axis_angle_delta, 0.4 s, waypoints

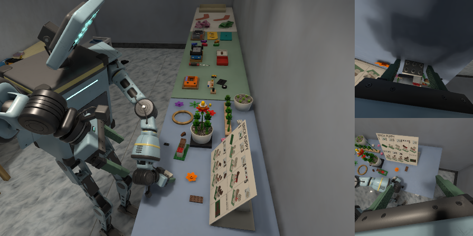R 529 -245 1322, 40 41 -82, 71 -70 0, 110. L 448 71 796, 15 69 -71, -98 21 -1, 68. Base. Camera 855 -510 1753, -39 67 -63, 88 47 -3

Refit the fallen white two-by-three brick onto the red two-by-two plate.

right position: 0.0 0.0 0.0
left position: 0.0 0.0 0.0; gripper: 2.8
base: 0.0 0.0 0.0
